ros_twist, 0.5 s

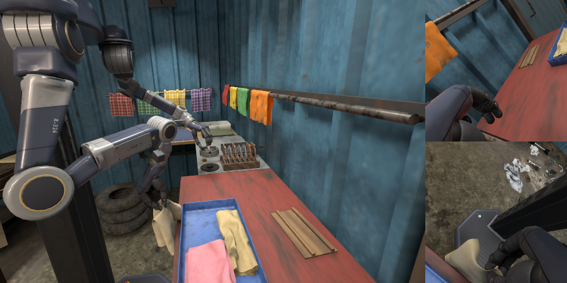R 243 -127 928, 39 3 -92, -92 -11 -39, 0, tips 15 44 122, 24 54 125, 5 53 123, -10 43 56, -22 42 51. L 403 316 972, 27 -27 -93, -66 65 -38, 45, tips 15 -17 124, 24 -77 125, 6 -77 125, -10 -40 66, -21 -39 60. Base. Camera 359 -689 1290, 8 95 -29, 99 -10 -5

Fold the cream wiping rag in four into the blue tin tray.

right_twist: {linear: {x: 0.071, y: 0.000, z: -0.019}, angular: {x: -0.01, y: -0.05, z: -0.05}}
right_gripper: {position: 0.000}
right_thumb: {thumb_x: 0.000, thumb_y: 0.000, thumb_z: 0.000}
right_index: {index_x: 0.000, index_y: 0.000, index_z: 0.000}
right_middle: {middle_x: 0.000, middle_y: 0.000, middle_z: 0.000}
right_ring: {ring_x: 0.000, ring_y: 0.000, ring_z: 0.000}
right_little: {little_x: 0.000, little_y: 0.000, little_z: 0.000}
left_twist: {linear: {x: 0.000, y: 0.000, z: 0.000}, angular: {x: 0.00, y: 0.00, z: 0.00}}
left_gripper: {position: 0.045}
left_thumb: {thumb_x: 0.000, thumb_y: 0.000, thumb_z: 0.000}
left_index: {index_x: 0.000, index_y: 0.000, index_z: 0.000}
left_middle: {middle_x: 0.000, middle_y: 0.000, middle_z: 0.000}
left_ring: {ring_x: 0.000, ring_y: 0.000, ring_z: 0.000}
left_little: {little_x: 0.000, little_y: 0.000, little_z: 0.000}
cmd_vel: {linear: {x: 0.000, y: 0.000}, angular: {z: 0.000}}
